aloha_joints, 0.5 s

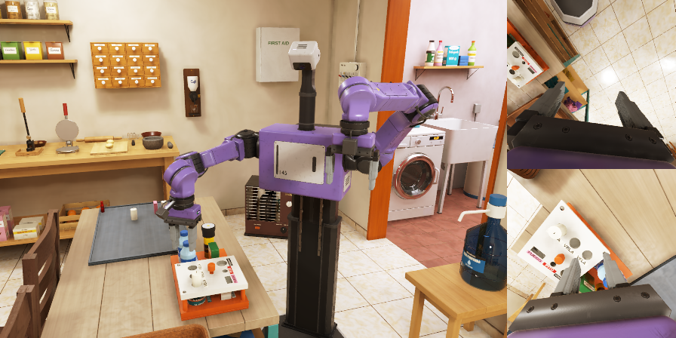R joints 81 24 112 64 28 128 -20, 628 -169 1005, 1 -1 -100, 18 -98 1, 43. L joints 152 33 38 79 -4 -115 62, 520 273 1231, 0 0 -100, 0 100 0, 94. Torso joints 767. Base. Camera 1445 457 1534, -86 -42 -29, -44 90 0
[2.660, 0.579, 0.657, 1.387, -0.065, -2.009, 1.082, 1.00, 1.414, 0.419, 1.951, 1.110, 0.491, 2.227, -0.346, 0.45, 0.767, 0.000, 0.000, 0.000]

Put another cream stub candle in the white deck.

[2.660, 0.580, 0.657, 1.388, -0.066, -2.008, 1.082, 1.00, 1.308, 0.907, 2.001, 1.591, 0.593, 2.256, -0.365, 0.45, 0.767, 0.000, 0.000, 0.000]
